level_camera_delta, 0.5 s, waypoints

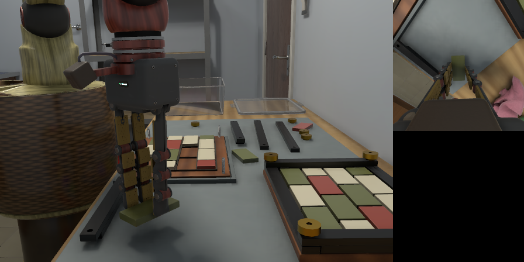R -70 197 448, 0 100 -1, 72 -1 -69, 35. Camera 268, -1 24 97, 100 3 0

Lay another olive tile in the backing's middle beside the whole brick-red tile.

R526476689501453500487
